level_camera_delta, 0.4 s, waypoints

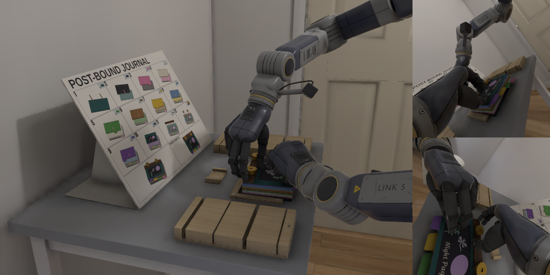R 87 361 785, 0 100 0, -66 0 -75, 48, tips 17 15 124, 24 80 126, 7 75 125, -10 41 65, -21 39 59. L 155 358 753, -18 70 69, 19 72 -67, 11, tips 15 -35 124, 23 -61 125, 6 -60 125, -10 -40 66, -21 -39 60. Base. Camera 414, -1 34 94, 100 3 0

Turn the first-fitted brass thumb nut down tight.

R500486501500497500464t500526495i499486498m499489497r500500497l501500497 L497509499498499500524t495524502i500500501m500500501r500500499l500500501 B500500500
